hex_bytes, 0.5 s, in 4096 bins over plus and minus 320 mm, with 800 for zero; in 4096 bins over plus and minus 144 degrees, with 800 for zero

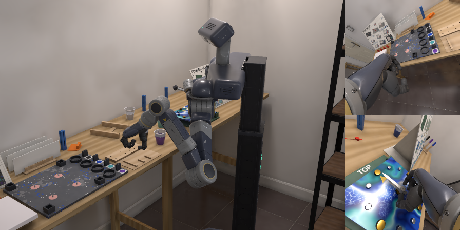R 130 877 2315, -2 100 8, 46 -6 89, 15, tips 17 25 106, 17 68 108, 6 44 74, -10 41 63, -21 39 58. L -154 714 1437, 0 100 0, 97 0 -25, 15, tips 17 -26 107, 17 -68 108, 6 -44 74, -10 -40 66, -21 -39 60. Base. Camera 934, 0 36 93, 100 0 0

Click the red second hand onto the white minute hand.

92A8AB7088147FE738D748008008008008008008008008008017FD812800800800800800800800800800D79800800800800800800800800800800800800800800800800800800
